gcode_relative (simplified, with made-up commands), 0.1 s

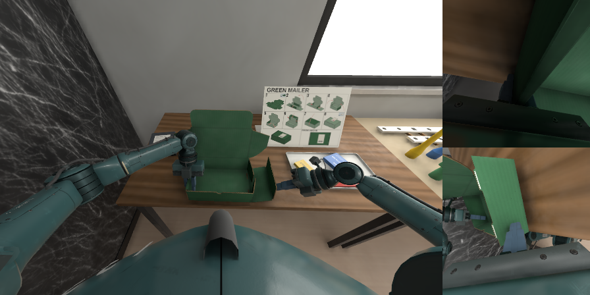R 390 -212 76, 20 69 -69, -4 -70 -71, 0. L 411 122 27, -40 1 -91, -4 -100 1, 13. Base. Head 0 45. Camera 108 -1 563, 71 0 -71, 0 -100 0

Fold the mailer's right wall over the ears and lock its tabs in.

T1 G91 G1 X0.2 Y2.0 Z2.4 A0.0 B0.0 C0.0 S0.4
